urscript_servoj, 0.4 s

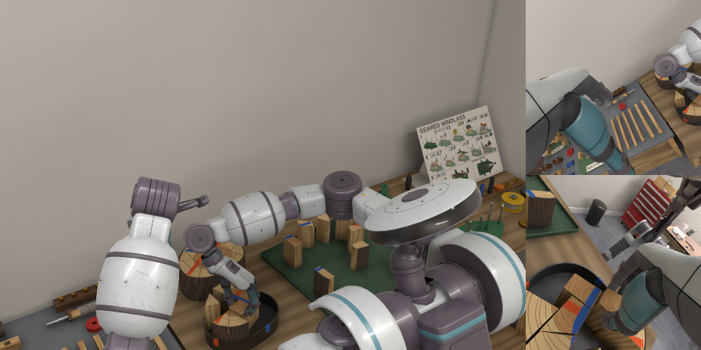R joints 116 -3 -98 77 122 -107 -130, 562 194 122, -3 1 -100, -85 -53 2, 37, tips 22 28 153, 30 85 155, 6 86 155. L joints 108 94 -31 122 100 -101 31, 434 476 515, 0 0 -100, -100 0 0, 119, tips 21 14 152, 30 -130 154, 6 -130 154. Torso joints 459. Base. Camera -607 812 1368, 73 -44 -52, -52 -85 -1
servoj([2.0185, -0.0488, -1.7081, 1.3505, 2.1206, -1.8674, -2.2694]) # right
rq_move(175) # right
set_thumb([0.022, 0.028, 0.153]) # right
set_index([0.030, 0.085, 0.155]) # right
set_middle([0.006, 0.086, 0.155]) # right
servoj([1.8832, 1.6321, -0.5477, 2.1345, 1.7433, -1.7590, 0.5409]) # left
rq_move(0) # left
set_thumb([0.021, 0.014, 0.152]) # left
set_index([0.030, -0.130, 0.154]) # left
set_middle([0.006, -0.130, 0.154]) # left
set_torso([0.459])
set_base([0.000, 0.000, 0.0000])

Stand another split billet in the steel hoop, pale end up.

servoj([2.0072, -0.0489, -1.7195, 1.3506, 2.1075, -1.8523, -2.2767]) # right
rq_move(206) # right
set_thumb([0.024, 0.046, 0.149]) # right
set_index([0.030, 0.074, 0.152]) # right
set_middle([0.006, 0.080, 0.152]) # right
set_base([0.000, 0.000, 0.0004])
